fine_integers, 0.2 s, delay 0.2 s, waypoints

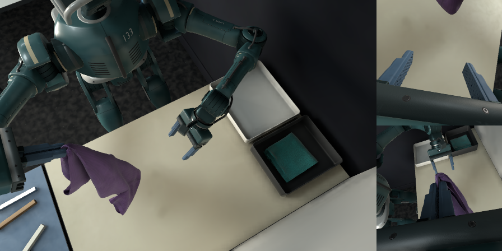R 462 -203 1283, 1 82 -58, 100 -3 -3, 3. L 465 53 979, 0 -58 -82, -100 -2 1, 82. Base. Camera 747 -44 1807, -36 17 -92, 47 88 -2
46230,-20324,128317,-16827,-16018,-8339,269,46550,5257,97873,18931,-18405,5895,8151,0,0,0

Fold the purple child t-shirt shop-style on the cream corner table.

46224,-20330,128336,-16818,-16014,-8344,0,46546,5256,97878,18973,-18435,5774,8151,-56,1,-1
